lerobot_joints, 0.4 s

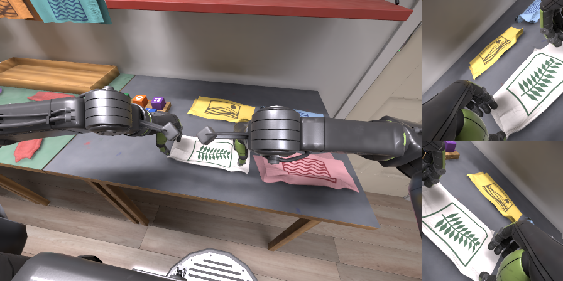R joints 86 24 -78 129 -125 100 -93, 388 -12 54, 1 0 -100, 98 18 1, 38, tips 15 21 124, 21 74 126, 4 73 125, -13 74 122, -28 76 110. L joints 91 65 -83 140 62 -78 67, 391 183 52, 3 -1 -100, -98 20 -3, 38, tips 15 -20 124, 21 -74 125, 4 -74 125, -13 -74 121, -28 -76 109. Torso joints 275. Base. Head 10 48. Camera 99 15 422, 66 12 -74, 18 -98 0
{"right_j1.pos": 85.9, "right_j2.pos": 24.2, "right_j3.pos": -78.5, "right_j4.pos": 128.8, "right_j5.pos": -125.3, "right_j6.pos": 100.4, "right_j7.pos": -93.2, "right_grip.pos": 39, "right_thumb_x.pos": 15.0, "right_thumb_y.pos": 20.7, "right_thumb_z.pos": 124.1, "right_index_x.pos": 20.7, "right_index_y.pos": 73.5, "right_index_z.pos": 125.5, "right_middle_x.pos": 4.4, "right_middle_y.pos": 73.4, "right_middle_z.pos": 125.4, "right_ring_x.pos": -12.6, "right_ring_y.pos": 73.9, "right_ring_z.pos": 121.8, "right_little_x.pos": -27.8, "right_little_y.pos": 75.8, "right_little_z.pos": 109.6, "left_j1.pos": 91.4, "left_j2.pos": 64.6, "left_j3.pos": -83.4, "left_j4.pos": 139.9, "left_j5.pos": 61.5, "left_j6.pos": -77.7, "left_j7.pos": 66.5, "left_grip.pos": 40, "left_thumb_x.pos": 14.9, "left_thumb_y.pos": -20.5, "left_thumb_z.pos": 124.1, "left_index_x.pos": 21.0, "left_index_y.pos": -73.6, "left_index_z.pos": 125.2, "left_middle_x.pos": 4.2, "left_middle_y.pos": -73.6, "left_middle_z.pos": 125.2, "left_ring_x.pos": -12.6, "left_ring_y.pos": -74.0, "left_ring_z.pos": 121.2, "left_little_x.pos": -27.9, "left_little_y.pos": -75.9, "left_little_z.pos": 109.2, "t1.pos": 275.1, "forward.pos": 0.0, "left.pos": 0.0, "turn_left.pos": 0.0, "pan.pos": 10.1, "tilt.pos": 48.1}

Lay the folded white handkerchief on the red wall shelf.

{"right_j1.pos": 86.4, "right_j2.pos": 24.1, "right_j3.pos": -76.8, "right_j4.pos": 127.3, "right_j5.pos": -123.5, "right_j6.pos": 100.8, "right_j7.pos": -94.7, "right_grip.pos": 41, "right_thumb_x.pos": 15.1, "right_thumb_y.pos": 19.5, "right_thumb_z.pos": 124.1, "right_index_x.pos": 20.6, "right_index_y.pos": 73.7, "right_index_z.pos": 125.5, "right_middle_x.pos": 4.4, "right_middle_y.pos": 74.5, "right_middle_z.pos": 125.4, "right_ring_x.pos": -12.6, "right_ring_y.pos": 74.0, "right_ring_z.pos": 121.8, "right_little_x.pos": -27.8, "right_little_y.pos": 77.2, "right_little_z.pos": 109.6, "left_j1.pos": 93.8, "left_j2.pos": 63.9, "left_j3.pos": -83.6, "left_j4.pos": 138.5, "left_j5.pos": 64.4, "left_j6.pos": -78.1, "left_j7.pos": 65.6, "left_grip.pos": 41, "left_thumb_x.pos": 15.0, "left_thumb_y.pos": -19.2, "left_thumb_z.pos": 124.2, "left_index_x.pos": 20.9, "left_index_y.pos": -73.7, "left_index_z.pos": 125.2, "left_middle_x.pos": 4.3, "left_middle_y.pos": -73.7, "left_middle_z.pos": 125.1, "left_ring_x.pos": -12.6, "left_ring_y.pos": -74.1, "left_ring_z.pos": 121.2, "left_little_x.pos": -27.9, "left_little_y.pos": -77.3, "left_little_z.pos": 109.2, "t1.pos": 275.2, "forward.pos": 0.0, "left.pos": 0.0, "turn_left.pos": 0.0, "pan.pos": 10.0, "tilt.pos": 48.0}
